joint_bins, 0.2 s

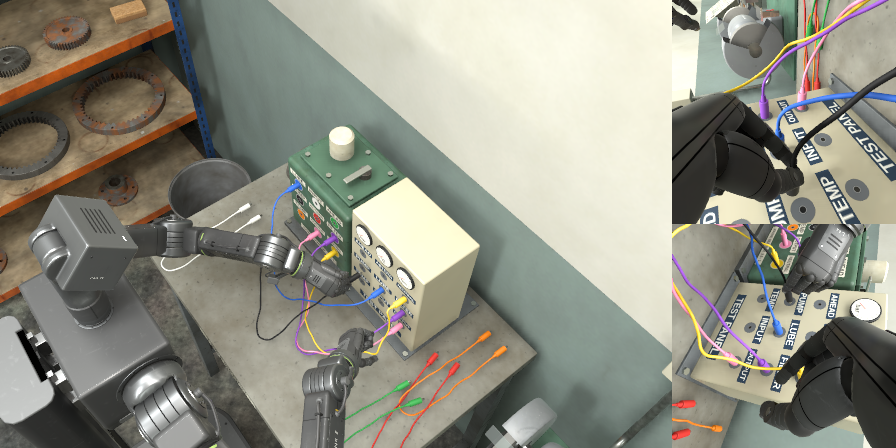R joints 13 81 -22 137 46 -42 -20, 469 -263 210, 67 -27 -69, 37 93 0, 9, tips 13 24 104, 13 55 105, 5 36 62, -8 34 56, -18 33 50. L joints 41 16 -55 104 26 -56 -43, 550 -70 151, 78 -2 -63, 2 100 0, 0, tips 12 -32 104, 13 -47 106, 6 -38 54, -8 -35 47, -18 -34 43. Torso joints 791. Base. Camera 74 -689 1464, 35 47 -81, 80 -60 -1

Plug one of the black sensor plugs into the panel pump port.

128 128 128 128 128 128 128 31 128 128 128 128 128 128 128 128 128 128 128 128 128 128 128 128 129 128 127 129 129 127 0 128 128 128 128 128 128 128 128 128 128 128 128 128 128 128 128 128 128 128
